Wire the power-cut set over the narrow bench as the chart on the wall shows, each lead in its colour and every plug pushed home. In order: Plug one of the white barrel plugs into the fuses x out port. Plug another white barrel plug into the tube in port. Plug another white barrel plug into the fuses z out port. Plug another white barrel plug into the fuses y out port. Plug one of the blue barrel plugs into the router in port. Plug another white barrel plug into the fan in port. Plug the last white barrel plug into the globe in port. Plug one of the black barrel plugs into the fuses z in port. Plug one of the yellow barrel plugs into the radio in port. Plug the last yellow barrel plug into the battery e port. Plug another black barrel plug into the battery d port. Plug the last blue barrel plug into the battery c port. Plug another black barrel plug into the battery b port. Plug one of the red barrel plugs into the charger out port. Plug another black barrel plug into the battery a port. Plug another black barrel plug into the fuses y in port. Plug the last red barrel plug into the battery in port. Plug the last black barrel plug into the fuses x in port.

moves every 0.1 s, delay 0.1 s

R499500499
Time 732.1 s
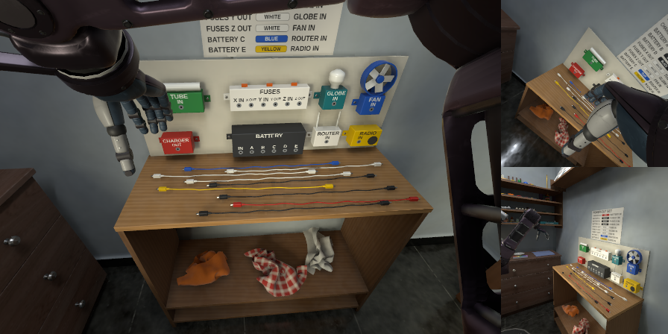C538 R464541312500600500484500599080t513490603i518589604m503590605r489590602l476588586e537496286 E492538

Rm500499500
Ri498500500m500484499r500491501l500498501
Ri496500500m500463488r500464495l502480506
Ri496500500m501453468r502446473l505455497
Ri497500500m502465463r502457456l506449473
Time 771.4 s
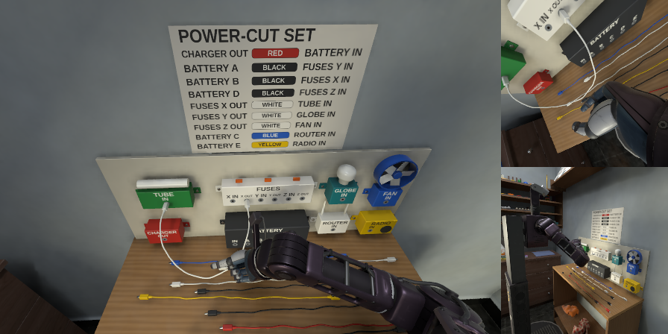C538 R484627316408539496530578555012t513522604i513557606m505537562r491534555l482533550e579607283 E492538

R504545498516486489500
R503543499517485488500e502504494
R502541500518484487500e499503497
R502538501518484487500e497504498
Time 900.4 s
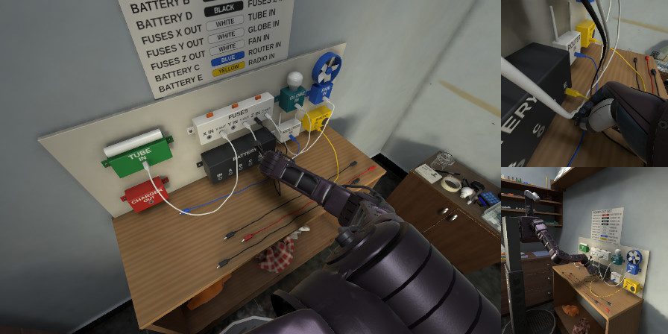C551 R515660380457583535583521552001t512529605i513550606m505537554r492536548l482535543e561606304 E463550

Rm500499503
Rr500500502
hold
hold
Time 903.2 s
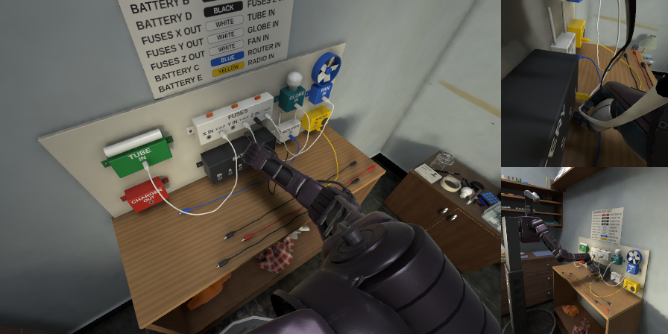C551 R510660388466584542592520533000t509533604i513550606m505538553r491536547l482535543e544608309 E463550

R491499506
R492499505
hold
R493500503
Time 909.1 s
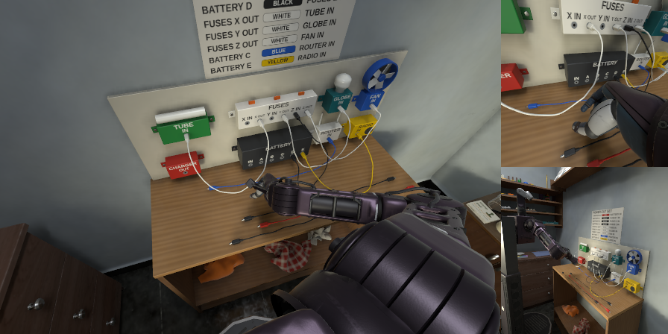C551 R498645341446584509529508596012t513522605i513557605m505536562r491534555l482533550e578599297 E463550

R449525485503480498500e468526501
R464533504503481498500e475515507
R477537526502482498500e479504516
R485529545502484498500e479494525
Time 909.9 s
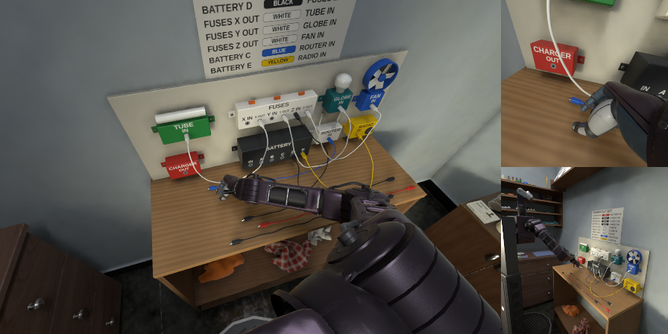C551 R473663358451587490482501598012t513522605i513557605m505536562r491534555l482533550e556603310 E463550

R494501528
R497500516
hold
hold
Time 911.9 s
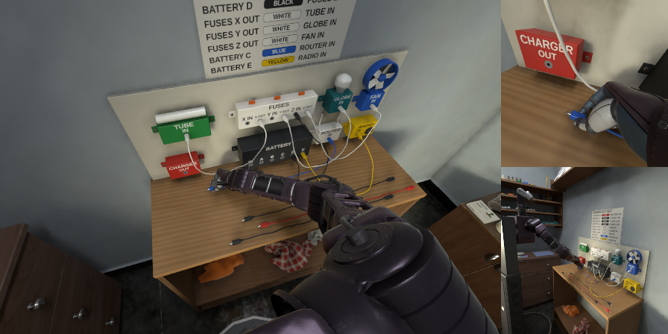C551 R468670362451586491482500598001t513529605i515548606m505536560r491534553l482533548e547606310 E463550

R519486455499511501500t501509497i500490497m500500497r500500498e537509473
R525484449498516502500t501510497i500489496r500500498l500500498
R531479448498520503500t502512497i502488496m500500497r500500498l500500498
R539476458497523503500t502513496i502487495r500500498
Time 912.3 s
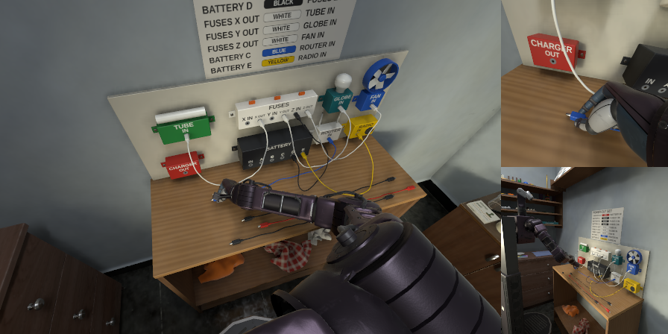C551 R478664344448585499501503600001t512528605i513548606m505537556r492534551l482533546e562610298 E463550

R548476473497526503500t502514496i503486495m500500498r500501498l500501498
R553480490497527502500t502514495m500500498r500501498e534489479
R554485502497527502500m500501498e530485486
R553489510497526502500r500501499l500501499
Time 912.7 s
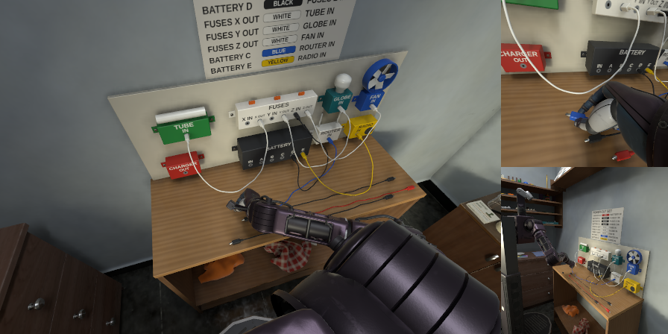C551 R498655340447584514536507593001t512529605i516548606m505537554r492534548l482534544e576607289 E463550

R553491514497527502500
R553493516497527502500
R554493517497527503500e517486494
R553495522497527503500t503513496r500501499e513487499
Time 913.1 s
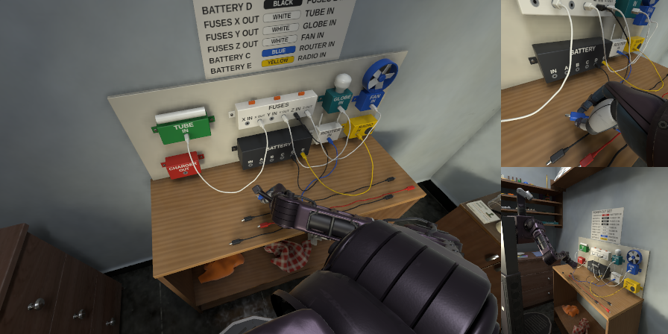C551 R520652347452583529567513573001t511529604i516548606m505538553r492535548l482535543e584602285 E463550

R551498530497527502500e506492504
R540503540497525502500e492502511
R526509550497523502500e477512520
R510514553497520501500e464518527
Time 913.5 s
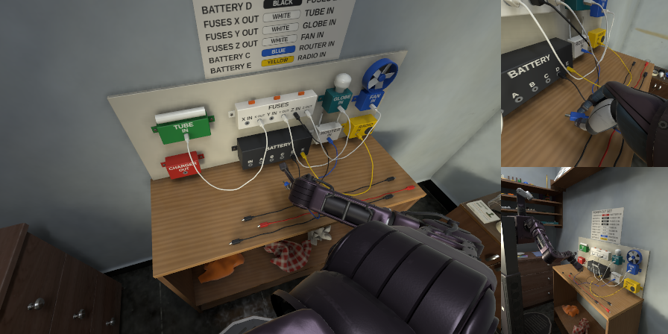C551 R535652360460583540585518549001t512529605i516548606m505538553r492536547l482535543e582602289 E463550

R497516547498516501500e459519528
R491514539499510500500
R490511530500505500500
R492507520500502500500
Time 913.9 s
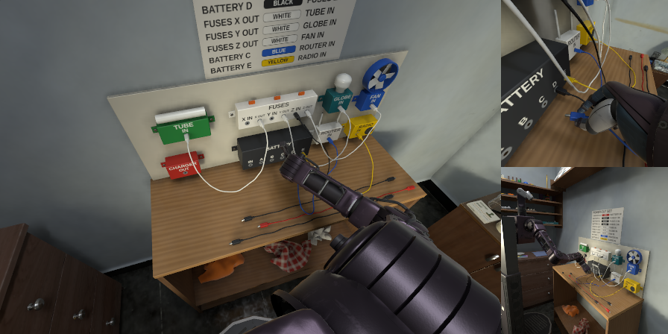C551 R535658378467583544593520531001t512529605i516548606m505538553r492536547l482535543e567607298 E463550

hold
Rt502512496i499487495
R499500499t502508498i499491497
Rt501507498i499492497m500500501r500500501l500500501
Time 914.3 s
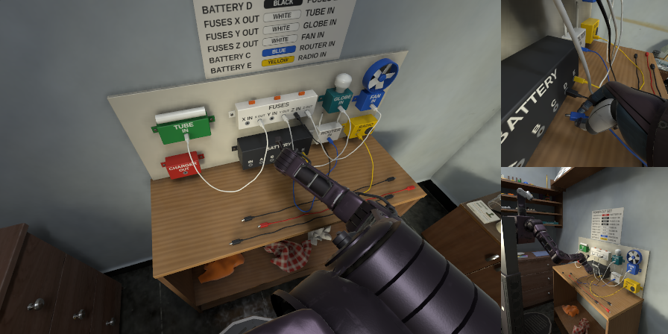C551 R534659382467583544593521530001t512529605i514548606m505538553r492536547l482535543e564608300 E463550

Rm500500502r500499502
hold
Rm500500502l501499501
R499499500500501500500
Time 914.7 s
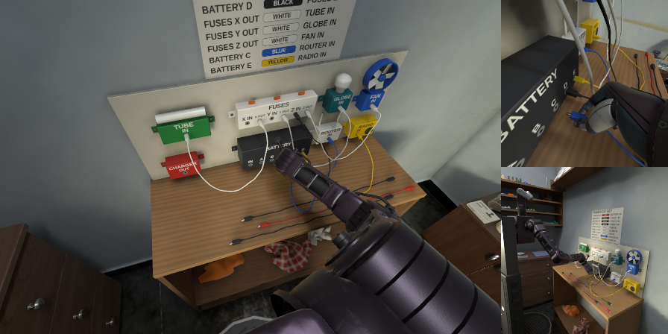C551 R534660382467583545593521531002t512528605i513548606m506538555r492535549l482535544e564608300 E463550

R497499507500507500500
R495499513499512500500
R494499514499509500500
R495499510
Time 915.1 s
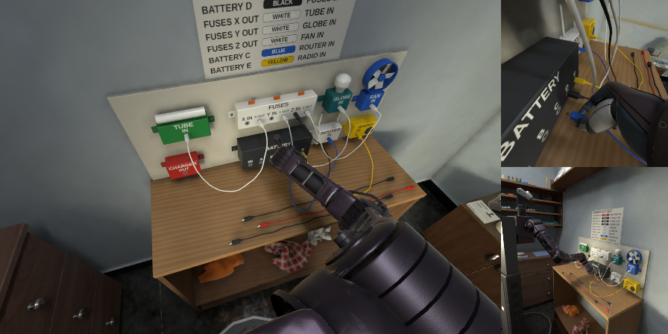C551 R532660386472584547596521520002t512528605i513548606m506538556r492535549l482534545e557609303 E463550

R497499506
R498499504
R499499503
hold
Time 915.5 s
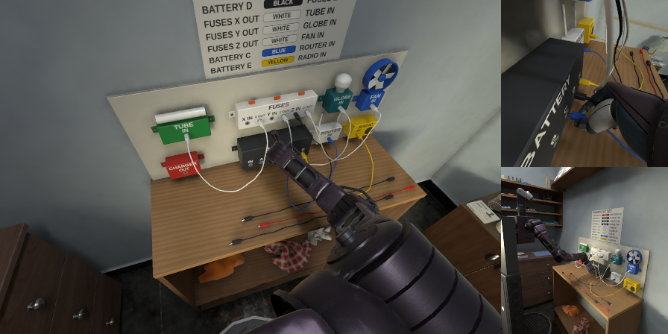C551 R532660388472584547596521520002t511528605i513548606m506538556r492535549l482534545e555608305 E463550

Rt502509498i502490497
Rt502510497i502489496m500500499l500501500
Rt502511497i502488496r500501499l500501499
R499500500500501500500t503519493i503480492
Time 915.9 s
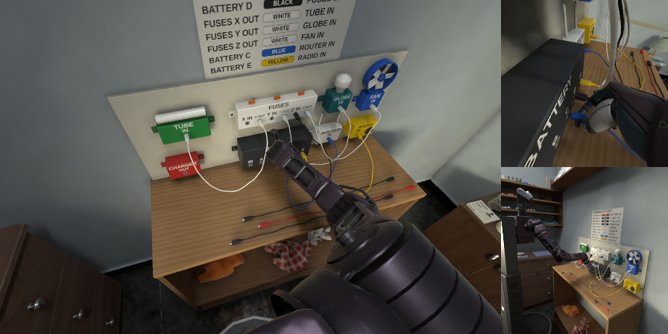C551 R532660388472584547596521520001t511529605i513548606m506538555r492535549l482534545e555608305 E463550

R498500500500502500500t505529486i506471484
R497500501500503499500t506535481i507465478m500500499
R496499503499505499500m500500498r499500499l500500499
R495498504499507499500
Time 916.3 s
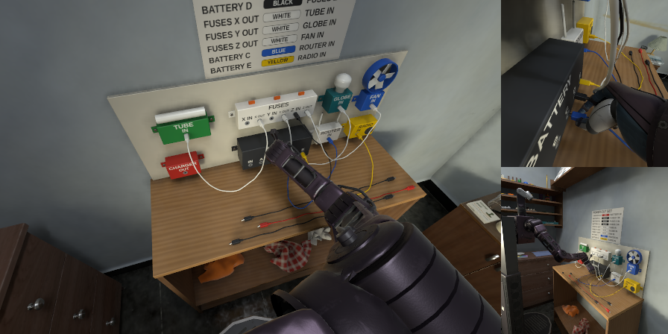C551 R531660389475584548597520515000t509531604i514548606m506538554r492536548l482535544e552609306 E463550

R494499505499507500500
R493499505499506500500
R494499506
R493499507
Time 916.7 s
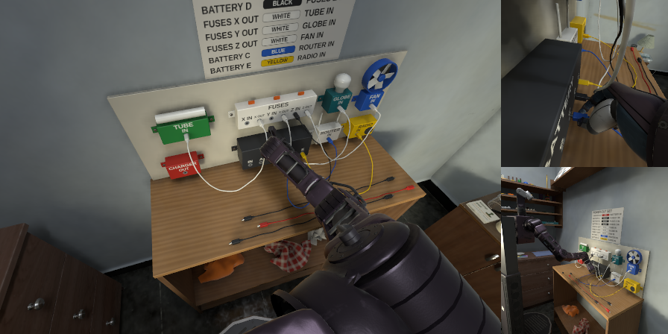C551 R530659390479585548598520506000t507532603i513549606m506538553r491536547l482535543e547608308 E463550

R492500508
hold
hold
R494499504
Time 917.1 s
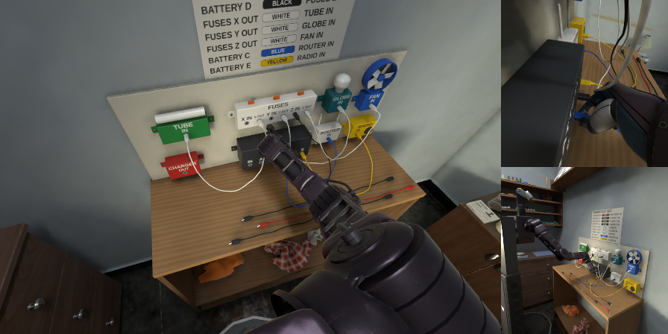C550 R530659391480585548598520506000t507534603i513550606m506538553r491536547l482535543e546608309 E463550

hold
hold
R498500501502495501500t510528485i508464479r500501499
R500500499502491501500t509524488i506467483
R502500498502490501500t509522490i506469485
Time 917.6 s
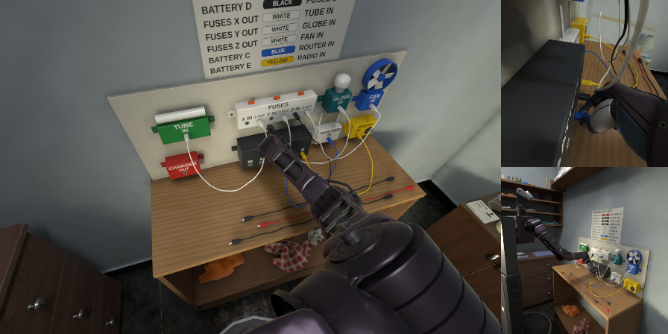C551 R530659390476585548597520513000t508533603i513550607m506538553r491536547l482535543e549608308 E463550

R502500497502492501500t508521491i506471487
R501500498t507521492i505473488
Rt505518493i504477490
R499500499500499500500t504513496i503484494m500500499l500501500
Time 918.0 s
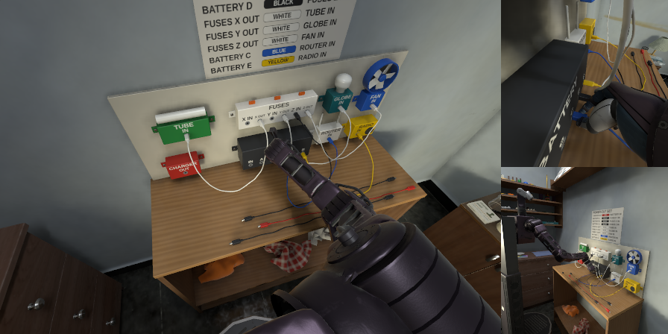C551 R531660390473584547596521519000t510530604i514549607m506538553r491536547l482535543e553608306 E463550

Rt504511497i502486496
hold
Rt503509497i501488496m500500501r500500501l500499500
Rt503503499i501496498r500498502l501499503
Rt503495499i500507499m500499505r500499504l501498505
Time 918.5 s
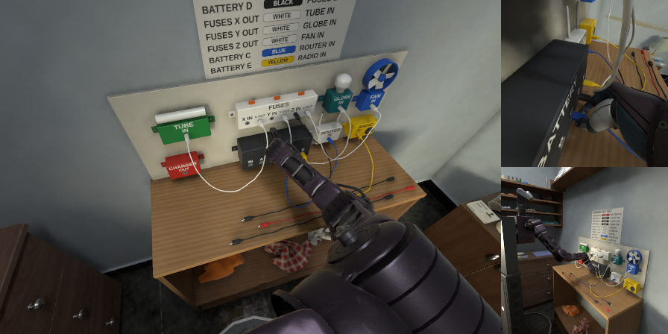C551 R531660390473584547596521519001t510529605i513549607m506538553r491536547l481535543e553608306 E463550

R500499499t503493500i500508499m500499506r500499504l501498506
R502494494t502493500i499508499r500499503e509497499
R505485487i499504499r500500502
R510478476501495499500t500499500m500500502r500500502l500500501
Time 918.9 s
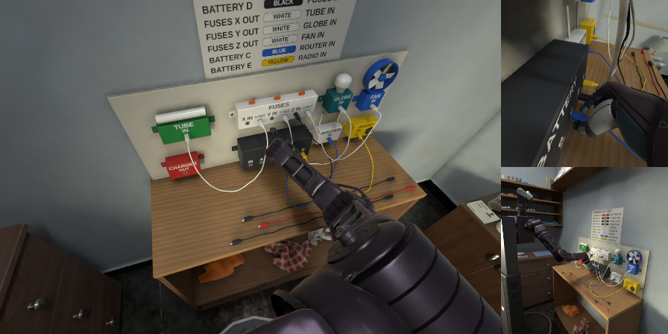C551 R532658388473584547596520519011t513522605i513557605m506537559r491534552l482533549e557608305 E463550

R513475465502487499500l500500501
R515475456502479498500m500500502r500500502
R515477452503474498500e566468469
R513480453503474498500i500499501m499500502
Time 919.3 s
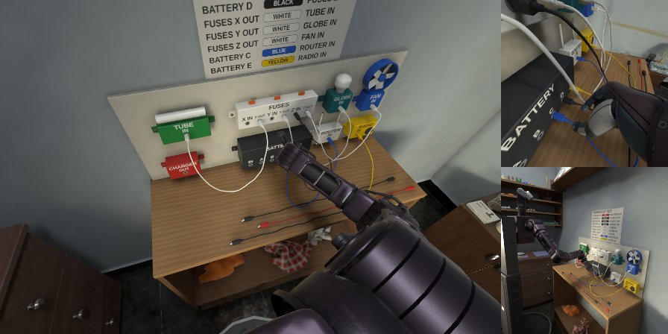C551 R538648372464583542589517542012t513522605i512557605m506536561r491535554l482533550e579601294 E463550

R511483457502476498500r500499501
R508486464501481498500i500499500m500500501
R506489471501487499500
R503492480501493499500
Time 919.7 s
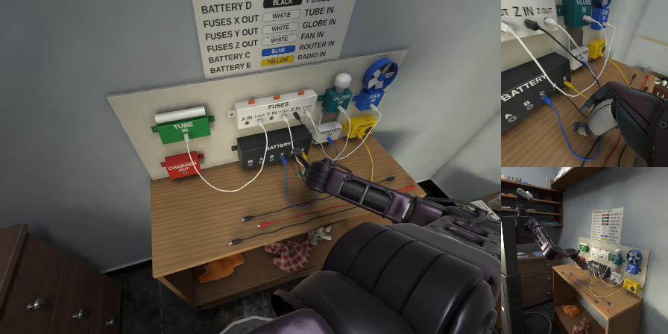C551 R542642357455583534575514565011t513522605i513556605m505536562r491534555l482533550e594588285 E463550

R501496490500497500500e507491494
hold
R499500501
hold
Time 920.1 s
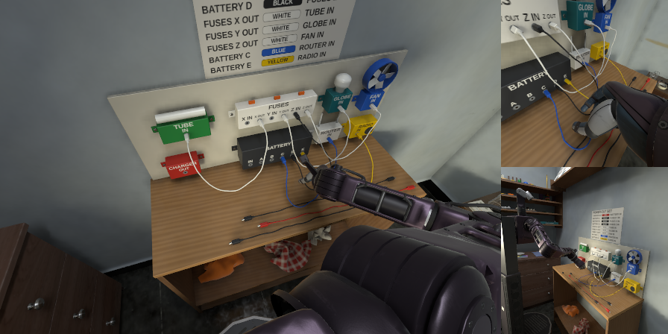C551 R543641355454583533573514567011t513522605i513556605m506536562r491534555l482533550e596586283 E463550

hold
hold
B502504500
B506515500
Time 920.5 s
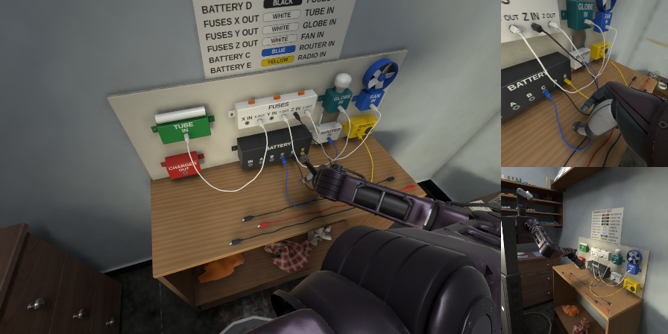C551 R542641355454583532573514567011t513522605i513557605m506536562r491534555l482533550e596586283 E463550

B512530500
B516539500
B517540500
B513532500
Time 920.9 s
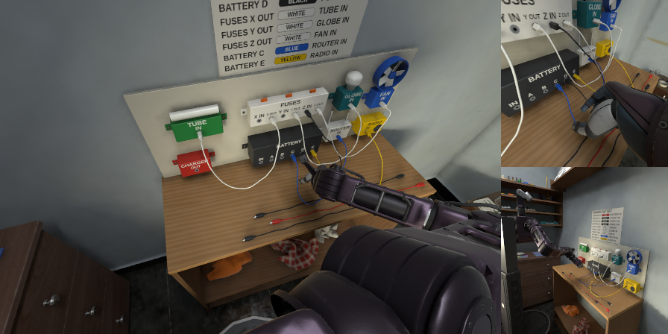C550 R543640355455583533573514567011t513522605i513557605m506536562r491534555l482533550e600586284 E463550

R503502502500500500500 B507517500
hold
hold
hold
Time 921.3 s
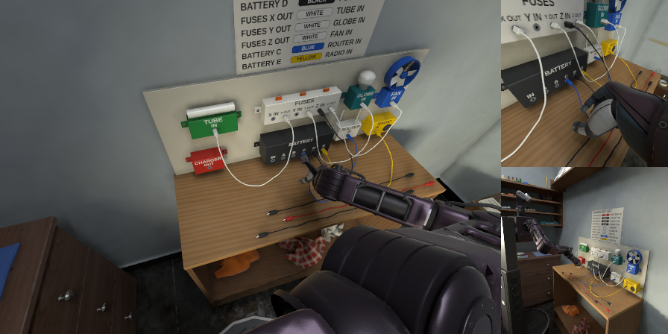C551 R542641355454583533573514567011t513522605i513557605m506536562r491534555l482533550e595586283 E463550

hold
hold
hold
R500500500
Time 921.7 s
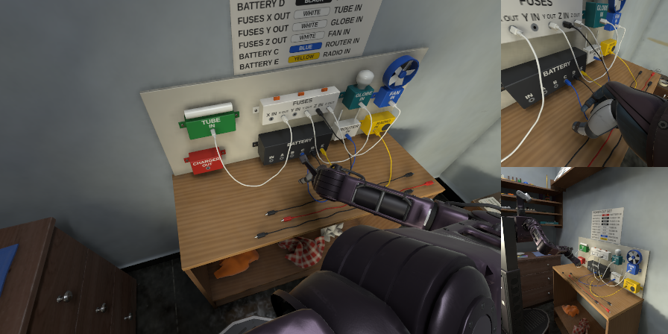C551 R543641355455583533573514567011t513522605i513557605m506536562r491534555l482533550e596586283 E463550

hold
hold
hold
R487500493500496499500
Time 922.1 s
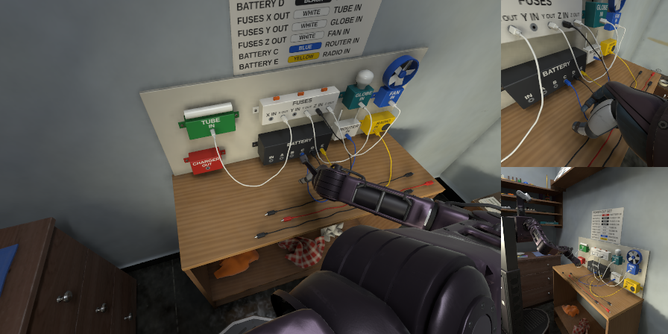C551 R542641355454583533573514567011t513522605i513557605m506536562r491534555l482533550e596586283 E463550

R477502487501491499500
R472504484502482499500e501497501
R474505485503475498500e505488503
R478507487503471497500e506483506
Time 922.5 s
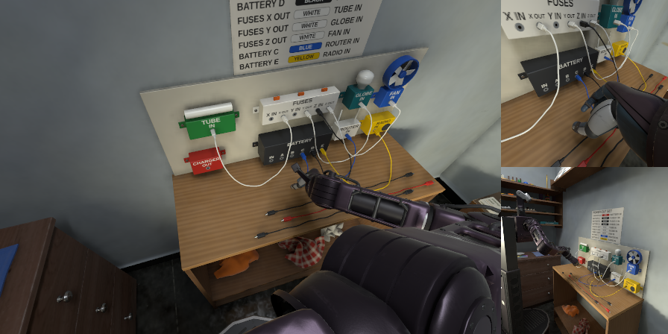C551 R532643348449583522553510584011t513522605i513557605m506536562r491534555l482533550e596585284 E463550

R481509489503471497500e505484508
R483511492503470498500e503484511
R485514493503470498500e501485514
R487517494503470498500
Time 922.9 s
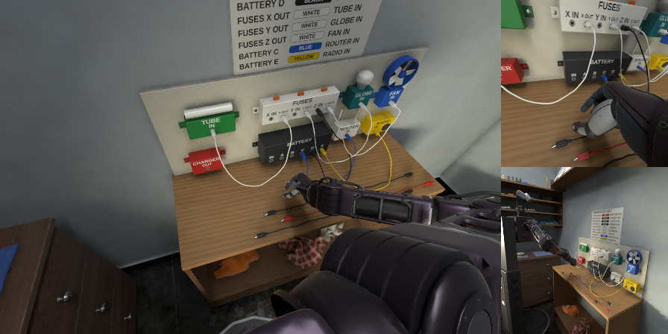C551 R526648344447584504515504599011t513522605i513557605m506536562r491534555l482533550e597579288 E463550

R489520495503471497500
R492524498503471497500
R495528499503473497500
R498528500502480498500
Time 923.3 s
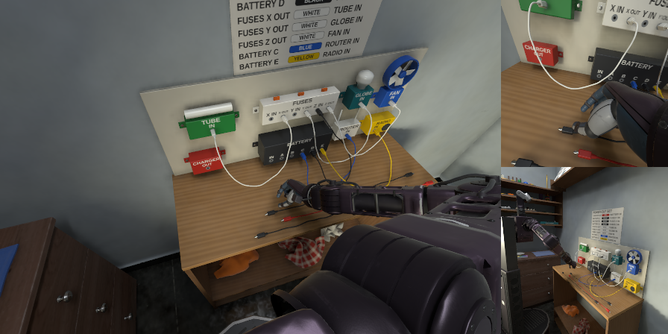C551 R523657342451586489480501598011t513522605i513557605m506536562r491534555l482533550e594578295 E463550

R499525500501489499500
R499516500
R499506500500499500500
hold
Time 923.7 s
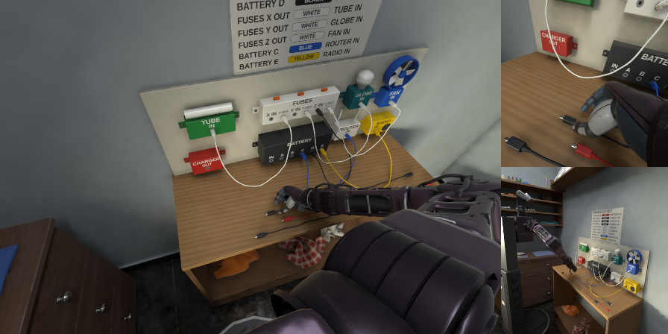C551 R523664342452587485470500595011t513522605i513557605m506536562r491534555l482533550e591582297 E463550

hold
hold
R494509498
R490518497500499500500
R489519498
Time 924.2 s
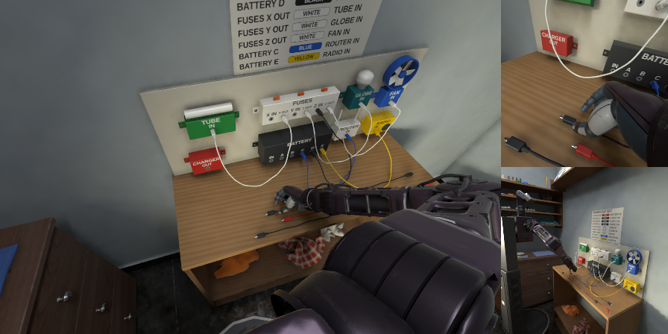C551 R522667342452587485470500595011t513522605i513557605m506536562r491534555l482533550e589585296 E463550

R492513499500499499500t500505500i500496500
R495508499
R497504498t500505500i500496500
R498502499500500500500t500505500i501495500
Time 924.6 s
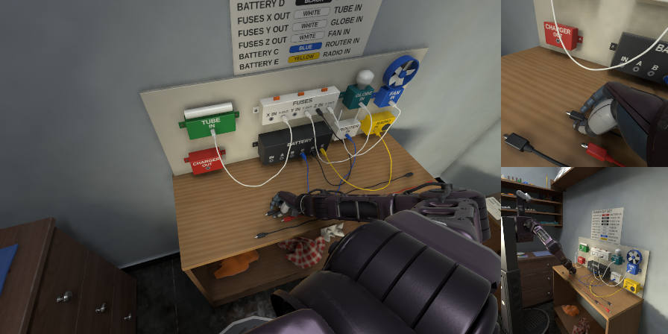C551 R520671341453587484469500595006t513526605i513553605m506536562r491534555l482533550e587589296 E463550

Rt500504500
Rt500505500i501495500
Rt500503499i500498499
Rt500507498i501494498m500500499r500500499l500500499
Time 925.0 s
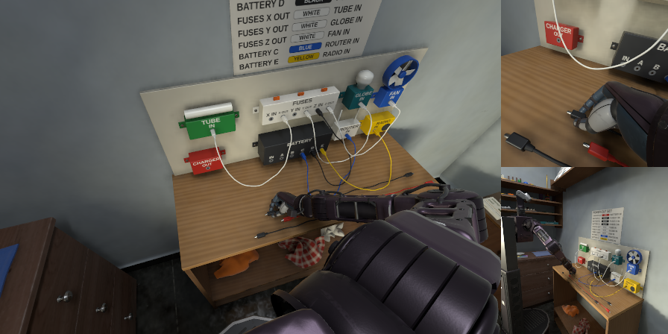C551 R519671342453587484469500595002t513528605i513550606m506536562r491534555l482533550e587589297 E463550

R499493500500501500500t500511496i501490496m500500497r500500497l501500498
R500479500500504500500t501512496i502489496
R504466501500510500500t501511497m500500497l501501498
R511461503500518500500t501509497i502491497m500500497r500500498l501500498e519478488
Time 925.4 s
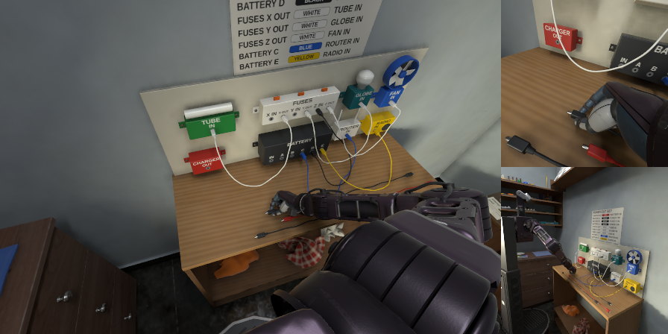C551 R520664342452587487475500597001t513530605i514550605m506536559r491534553l482533548e591584295 E463550

R518464506500524501500t501510497i501490497r500500498e518484482
R524472510501527501500t501511496i501489496m500500497r500500498l500500498e514492480
R528482511501528500500t501512496i501488496r500500498l500500498
R529489512501528500500m500500497r500500498
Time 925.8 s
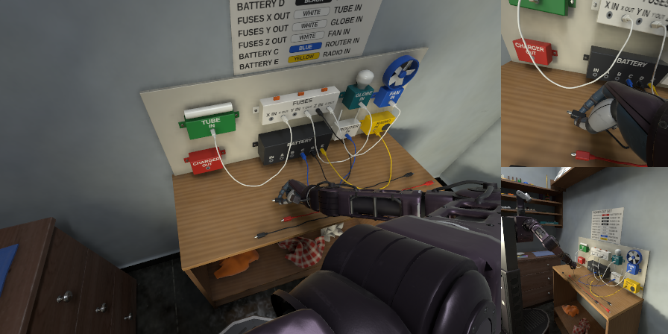C551 R528653346450586502505500600001t513530604i513550605m506537556r492534551l482533546e597580289 E463550

R529493513500528500500r500501498l500501498
R527496513500528501500m500501498r500501498e499514484
R525499515501528500500e495518489
R522501519501528500500e490522495
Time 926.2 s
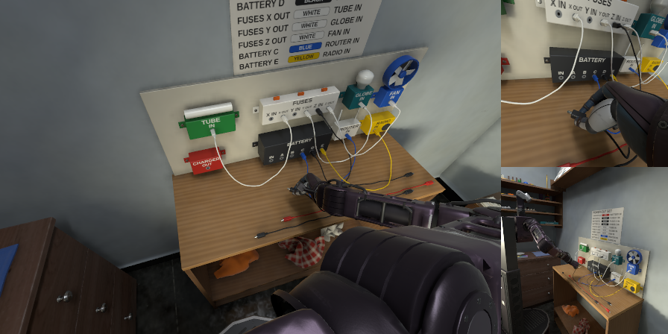C551 R539650351454586521541500591001t513530604i513550605m506537553r492534548l482534544e597585282 E463550

R518503524501528500500e484526502
R513505528500528500500
R508507531500528500500
R502510533500528500500
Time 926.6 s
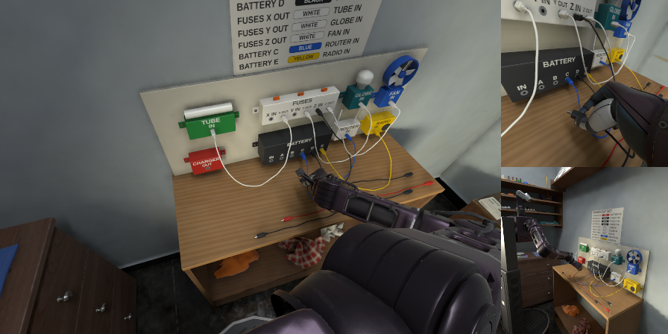C551 R547652364467586539576500565001t513530604i513550605m506538553r492534548l482534544e588597284 E463550

R496512536501527500500
R491514538501524500500
R488513536500519500500e451520531
R488511530500511499500
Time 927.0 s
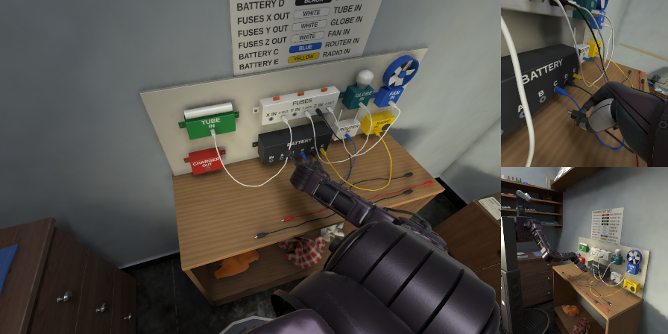C551 R545657377479585548592501539001t513530604i513550605m506538553r492534548l482534544e569609294 E463550

R492507521500505499500
R496503509
hold
Rt501508497i501492497r500501499l500501499
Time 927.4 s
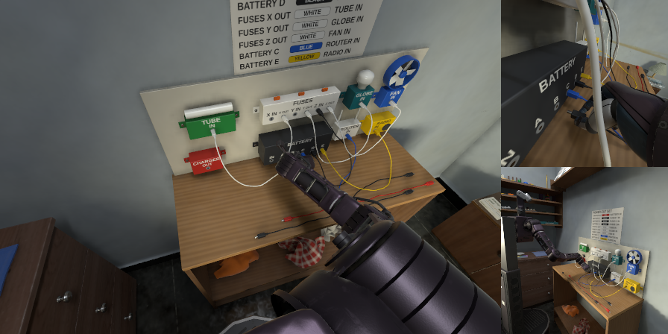C551 R543660384484586549595500532001t513530604i513550605m506538553r492534548l482534544e562610298 E463550

R500499499t501505498i501495498r500501500l500501500
R500499501501500500500m500500501r500501501l500500501
R498499507501501500500m500500502
R496499512502501500500
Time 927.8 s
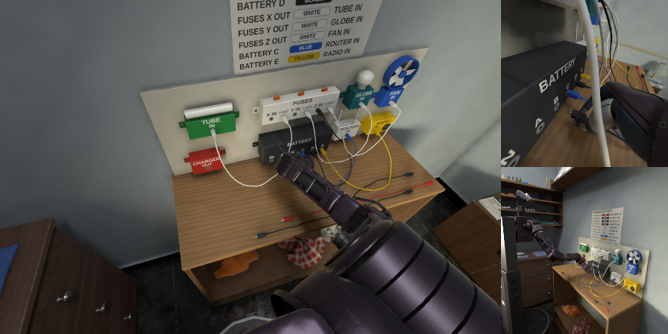C551 R542660385484585549595500532002t513529604i513550605m506538554r492535548l482534544e562610299 E463550

R495500512
R496500509
R497499507
R498499505t500505499m500499501r500499501l501500501
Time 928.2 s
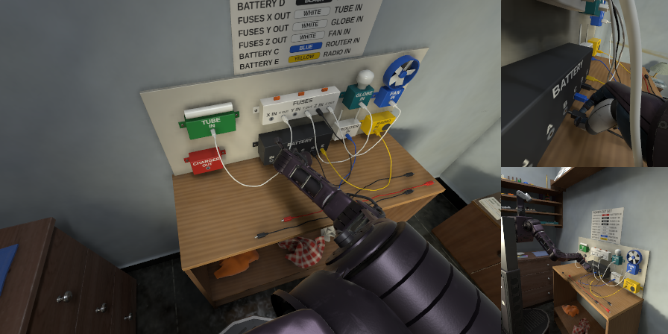C551 R541660390484585550595500531002t513530604i513550605m506538555r492536549l482534544e558610302 E463550

R499499503
Rt501506499i501493499
Rt502507498i501492498
Rt502508497i501491497m500501499r500501499l500500499
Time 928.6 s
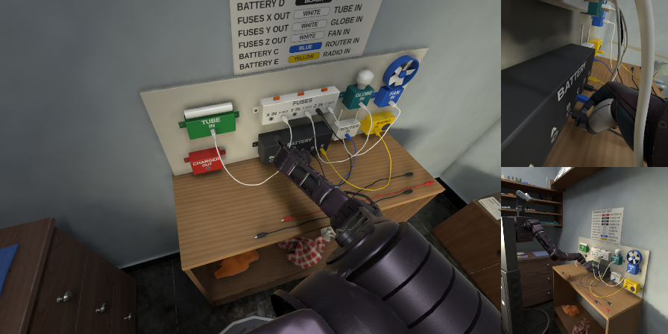C551 R541660391484585550595500531001t512530604i513550606m506537556r492535550l482534545e557610302 E463550

Rt503510497i502490496m500501498
Ri502489496r500501498l500500498
Rt503512496i502488496m500500498l500501499
R498499500500501500500t503520492i503481492m500500499
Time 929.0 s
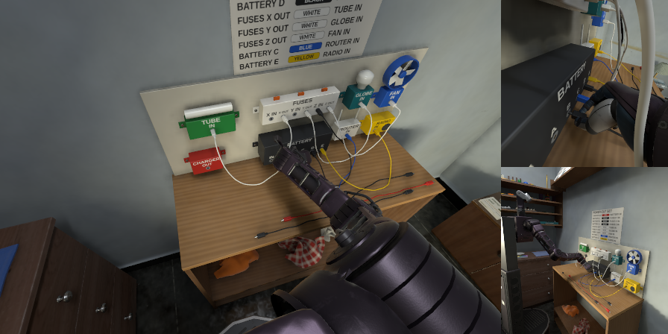C551 R541660390484585550595500531001t513530604i513549605m506538554r492536548l482534544e557610302 E463550

R497499500t505530484i506471484
R496499501500503500500t505532483i505468481
R494499503500505501500i504467480
R494499504500507500500i506468480
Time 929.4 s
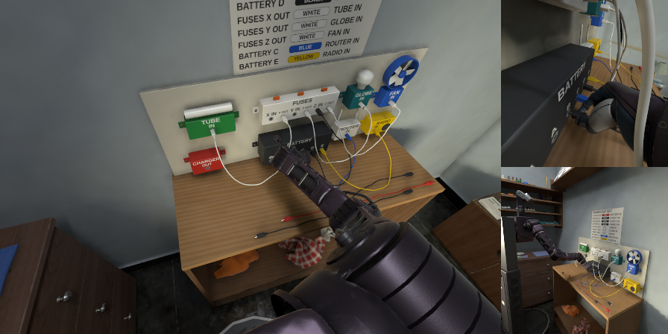C551 R540660391486585551596500527000t512532604i514549605m506538553r492536548l482535543e555610303 E463550

R494499505501508500500t507531483i507468481l500500499
R494499506501506500500r499501499
R494500507
R494500507
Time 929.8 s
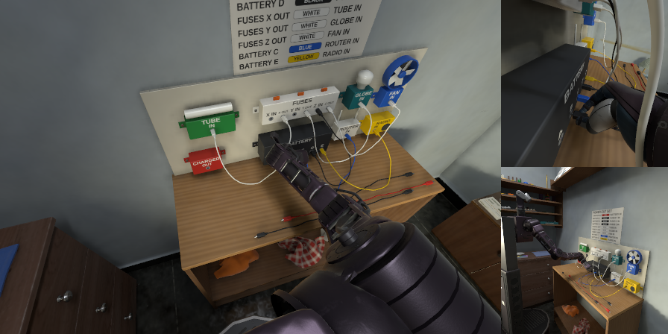C550 R539659392490585552598500519000t511532604i513550605m506538553r491536547l482535543e550610306 E463550

R493500508
R493500507
hold
Rt510529484m500500499
